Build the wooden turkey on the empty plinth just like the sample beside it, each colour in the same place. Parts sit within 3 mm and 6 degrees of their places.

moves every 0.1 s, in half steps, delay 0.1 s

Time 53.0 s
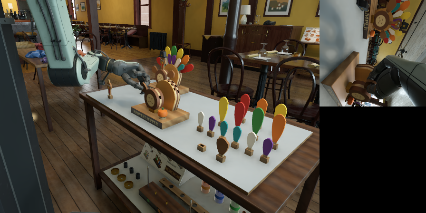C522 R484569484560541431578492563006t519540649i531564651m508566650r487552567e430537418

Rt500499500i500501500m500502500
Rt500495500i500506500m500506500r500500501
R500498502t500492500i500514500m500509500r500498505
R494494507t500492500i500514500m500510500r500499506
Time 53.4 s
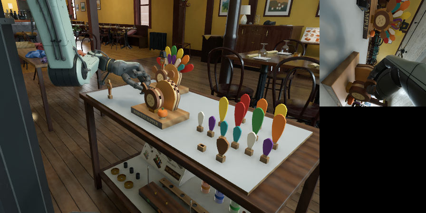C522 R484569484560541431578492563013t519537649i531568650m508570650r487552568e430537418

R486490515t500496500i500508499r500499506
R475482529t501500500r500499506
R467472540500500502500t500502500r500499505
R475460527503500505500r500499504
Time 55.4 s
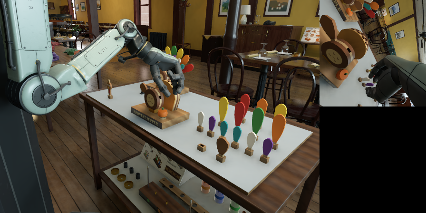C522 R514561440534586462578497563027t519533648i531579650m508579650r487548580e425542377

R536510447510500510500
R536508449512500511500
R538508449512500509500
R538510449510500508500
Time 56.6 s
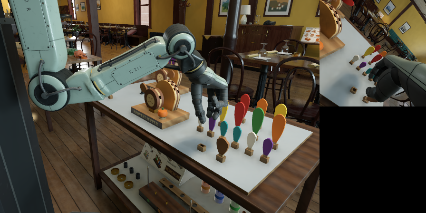C522 R541569403509599491577499564027t519533648i531579650m508579650r487548580e433542386

R545526434512498513500
R530536456508498508500
R515546481
R503550495500502502500
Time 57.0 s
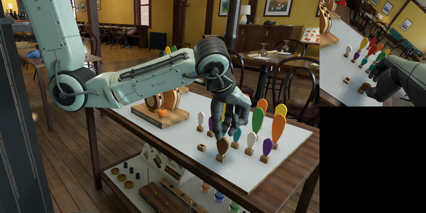C522 R550577390500600501576499565027t519533648i531579650m508579650r487548580e448541383

R500538500
R500522502
hold
R500502500
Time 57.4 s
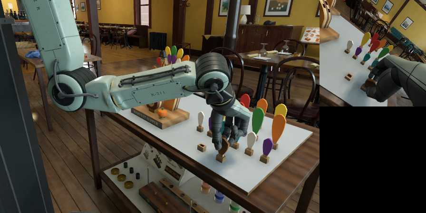C522 R550584390499600500576500565027t519533648i531579650m508579650r487548580e447541383

hold
hold
Rt500502500i500499500m500497500
Rt500504500i500496500m500495500
Rt500504500m500495500
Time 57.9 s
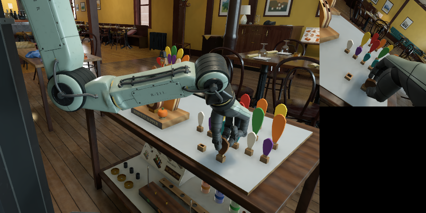C522 R550584390500600500576500565024t519534648i531578650m508577650r487548580e447541383

Rt500504500i500496500m500495500
Rt500504500i500496500m500495500
Ri500496500m500495500
Rt500504500i500496500m500494500
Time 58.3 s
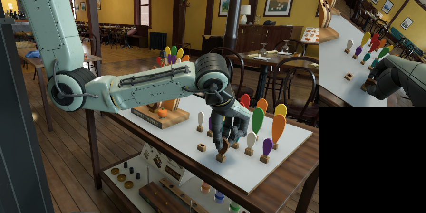C522 R550584390500600500576500565013t519540648i531573650m508570650r487548580e447541383

Rt500504500i500496500m500494500
Rt500504500i500496500m500494499
Rt500499500i500496500m500499499
Ri500496500
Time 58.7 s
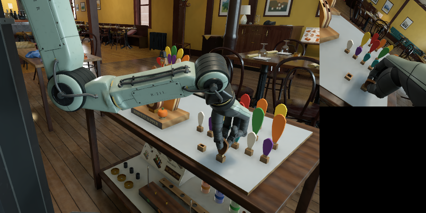C522 R550584390500600500576500565006t520542649i531568650m509566651r487548580e447541383

Ri499495500
Rt500504500i499500500m500498500
Rt501511497i499498498m499495498r500500498
Rt502518494i499495497m499492496r500500496
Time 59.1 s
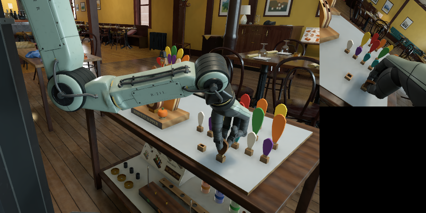C522 R550584390500600500576500565006t519541649i531566650m509566650r487548580e447541383

Rt502520493i498491497m499491496
R500496500t502518494i498491497m499491496r500500496
R498488500r500500497
R498478502r500500497
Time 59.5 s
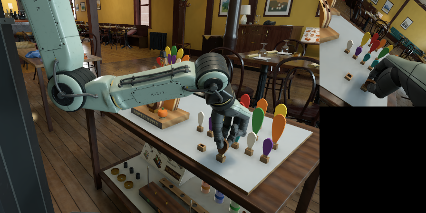C522 R550583390500600500576500565003t520543648i530566650m508565650r487548575e447541383

R496466507503500503500r500501497
R490462516509500506500
R481470531515500514500t501518494r500501497
R474480541520500519500
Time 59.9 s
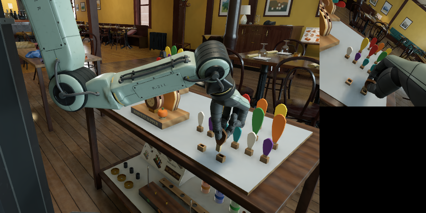C522 R548576393497600505576499564003t520543648i530566650m508565650r487549571e448541383

R473486547524500520500r500501497
R471488549528500523500
R470490551528500523500
R468490550528500523500r500502499
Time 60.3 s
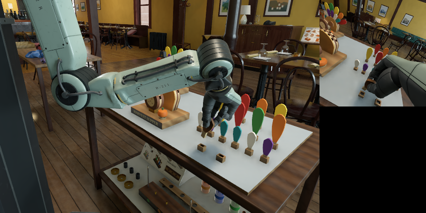C522 R541573405481595524577499564003t519543648i530566650m508565650r487550568e449541383

R466492552528500523500
R468492552528502523500
R470492551526502522500
R470492551526500520500
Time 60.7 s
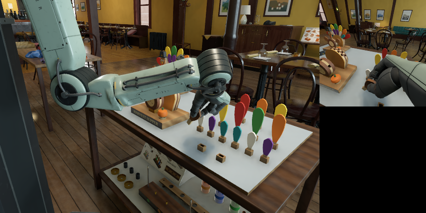C522 R533570417465584542577499564003t519543648i530566650m508565650r487552567e449541384

R468492550528500521500
R466494552528502523500
R468494552528502523500
R468494550526500522500
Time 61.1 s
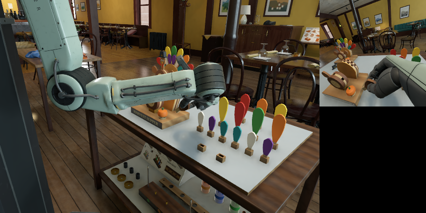C522 R525568430453566558578499563003t519543648i530566650m508565650r487552567e446541384

R468494550526500522500
R468496550524502520500
R469500546519502515500
R473504537514502509500
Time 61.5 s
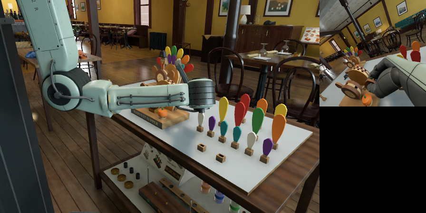C522 R517566441445547569578500563003t519543648i530566650m508565650r487552567e442542386

R480506524507500506500
R489504512503500503500
R497502505
hold
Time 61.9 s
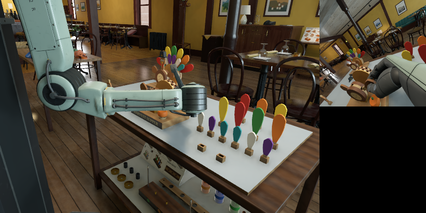C522 R514567446443541571578499563003t519543648i530566650m508565650r487552567e439542386

Rt500517494m499490495
hold
R500500500
R499500504501498496500
R496502507
R494504507502498498500
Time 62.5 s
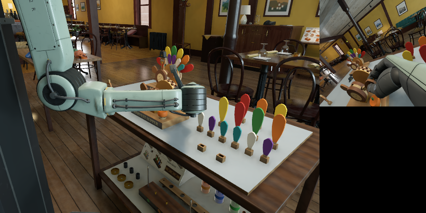C522 R514567447443541571577498563003t519543648i530566650m507565650r487552567e438542386

R494504507
R494504509
R494504509
R494504507
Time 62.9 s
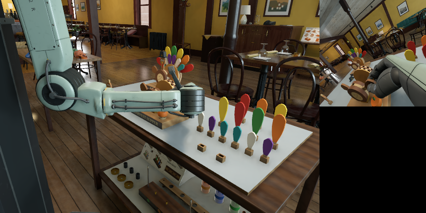C522 R512568449443541571577497564003t519543648i530566650m507565650r487552567e438542386

R494504507
R494504507
R494504507
R494504507
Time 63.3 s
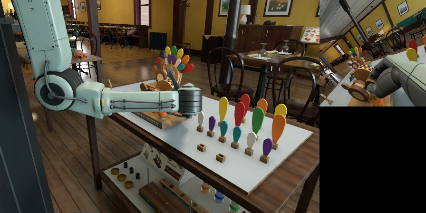C522 R511569450443541571577497564003t519543648i530566650m507565650r487552567e437542386

R494504507
R494504507
R495502505
R497502503
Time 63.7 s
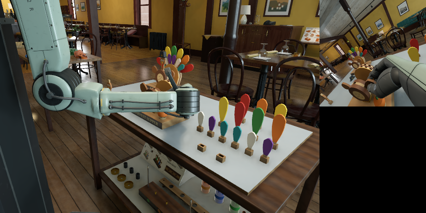C522 R510570452443541571577497564003t519543648i530566650m507565650r487552567e436542386

hold
hold
R498500500t500511497i499495498m500493497
R500500500t500503499i500499499m500498499
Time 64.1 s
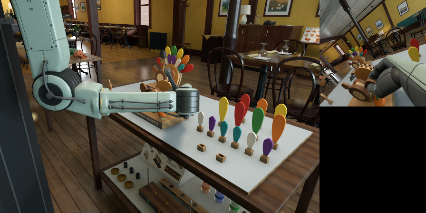C522 R510570452443541571577497564003t519543648i530566650m507565650r487552567e435542386

R500500500t500499500i500501500m500501500
hold
Ri500501500m500501500
Rt500499500i500501500m500501500
Rt500497500i500504500m500504500
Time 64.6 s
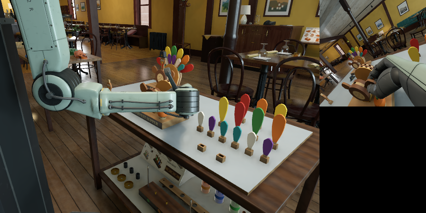C522 R510570452443541571577497564007t519541649i531567650m507567650r487552567e435542386

R500500498t500492500i500509500m500510500r500498504
R506496493t501492500i500510500m500511500r500497507
R513490487t501495500r500497508
R525482471r500499507
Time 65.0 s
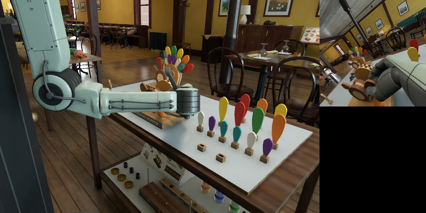C522 R510569451443541571577497564024t519534649i531577650m507577650r487549573e436542386

R531472460498500498500m501501500r500499505
R523458470495500497500r500500503
R504450491493500494500t500501500
R474448525488500489500r500500501
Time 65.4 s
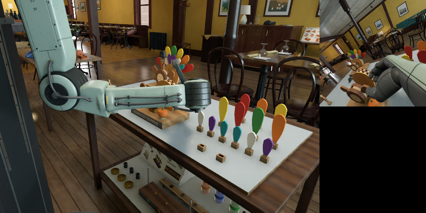C522 R516562444444544570577497563027t519533649i531578650m508579650r487548579e440542386

R445452555483498486500
R431464571479498485500
R428476574479500483500
R435486570481502484500
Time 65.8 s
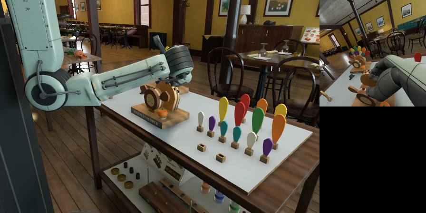C522 R504553456449559562576498565026t520534649i531578650m508579650r487548580e431542386

R441494565485500486500
R444496559485500486500
R447498556485500486500
R449500552486500489500
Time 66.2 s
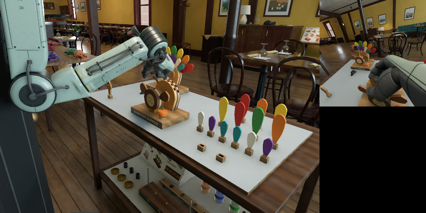C522 R491552470457573553576498565026t520534649i531578650m508579650r487548580e422542382

R452502551488500489500
R452502551488500489500
R452504551486500489500
R452504551486500489500
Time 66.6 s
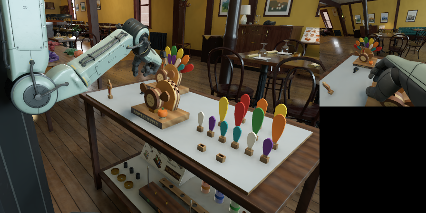C522 R480553481464582545576498565026t520534649i531578650m508579650r487548580e422542378

R451506553486500489500
R452510551486500489500
R452512551486500489500
R449514554487500487500
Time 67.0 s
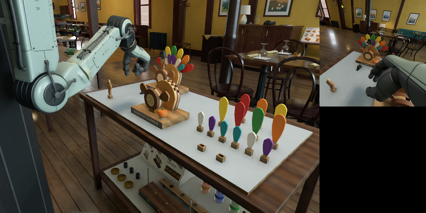C522 R470555492472589535576499565026t520534649i531578650m508579650r487548580e428542380

R444516557485500486500
R441518563483500486500
R437520570481500485500
R431520573479500485500
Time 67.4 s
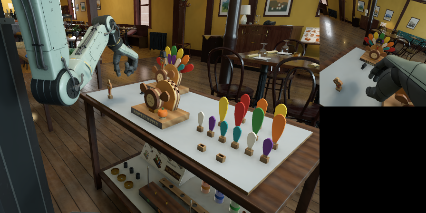C522 R457559505482596523576499564026t520534649i531578650m508579650r487548580e433542390

R428520576479498483500
R428522574479498483500
R433526569481500485500
R444532559484500488500
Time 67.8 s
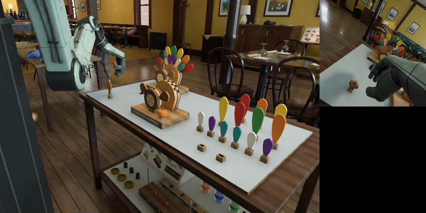C522 R442565521495600506576500565026t520534649i531578650m508579650r487548580e431539412

R465542537492500492500
R484550517497500497500
R495552503
R502548498
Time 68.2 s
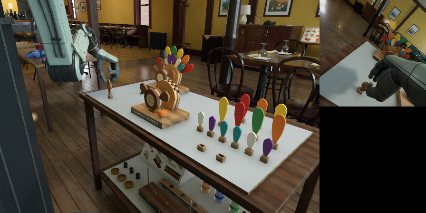C522 R435575529501600499576500565026t520534649i531578650m508579650r487548580e426535423

R502536498
R500518500
R500506500
hold
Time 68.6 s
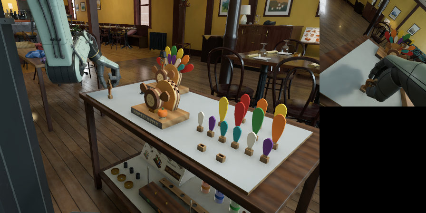C522 R435581529500600500576500565026t520534649i531578650m508579650r487548580e427536421

R500500498
hold
Rt500503500i500498500m500497500
R500498498t500505500i500496500m500494500
R501496496500498500500i500496500
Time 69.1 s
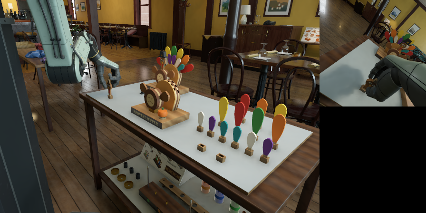C522 R435581528500600500576500565025t520534649i531578650m508578650r487548580e427536421

Rt500504500i500496500m500494500
Rt500504500i500496500m500494500
Rt500504500i500496500m500494500
Rt500504500i500496500m500494499
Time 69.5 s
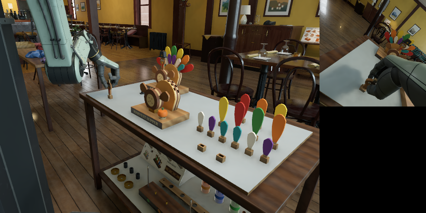C522 R436581528500600500576500565013t520540649i531573650m508570650r487548580e427536420

Rt500504500i500495500m500494499
Rt499500500i500495500m500499500
Ri500495500
R500500500t500505499i500499500m499497499
